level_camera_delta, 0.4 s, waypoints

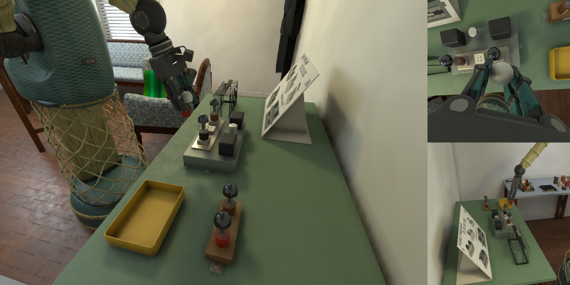R -89 237 596, 31 95 3, -60 22 -77, 33. Camera 440, 0 54 84, 100 0 0

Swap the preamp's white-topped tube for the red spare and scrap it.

R472531417534536520467
